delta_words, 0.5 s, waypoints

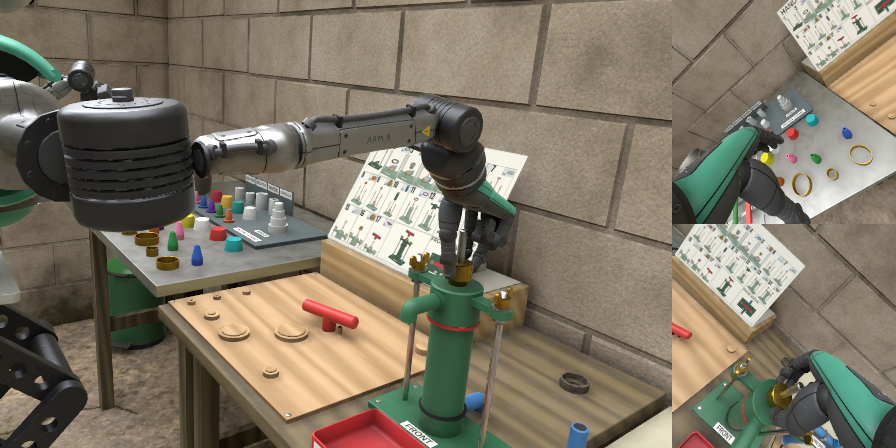R 180 249 714, -1 100 4, 69 -2 73, 30, tips 14 23 124, 24 69 125, 6 68 125, -10 43 56, -22 42 51. L -440 259 1294, 0 100 0, -81 0 -59, 96, tips 15 12 123, 21 -106 124, 4 -106 125, -12 -107 122, -28 -104 102. Camera 501, 2 27 96, 100 -6 0

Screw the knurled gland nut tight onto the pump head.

R right 6 down 1 away 7 tipnear 1 open 27t501484499i499515500m500515500r500498504l500499504 L right 0 tipaway 0
